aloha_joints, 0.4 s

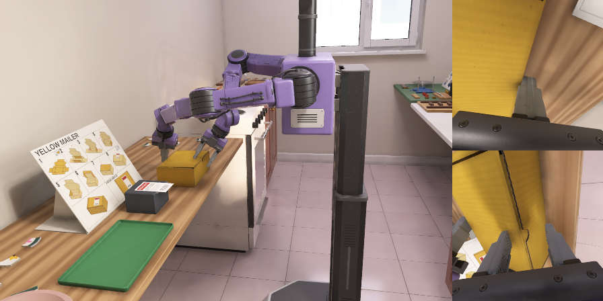R joints 101 19 55 116 -114 -71 46, 461 -13 918, 54 10 -84, -84 3 -54, 53. L joints 85 12 75 63 -69 -60 -23, 626 -18 919, 21 -31 -93, 98 4 21, 0. Torso joints 825. Base. Camera 33 1479 1439, 20 -93 -30, -98 -20 -5
[1.482, 0.205, 1.307, 1.096, -1.205, -1.051, -0.406, 0.00, 1.758, 0.325, 0.958, 2.033, -1.984, -1.246, 0.804, 0.57, 0.825, 0.000, 0.000, 0.000]

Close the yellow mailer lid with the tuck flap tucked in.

[1.482, 0.204, 1.307, 1.095, -1.205, -1.052, -0.406, 0.00, 1.743, 0.307, 0.951, 2.015, -1.984, -1.256, 0.820, 0.56, 0.825, 0.000, 0.000, 0.000]
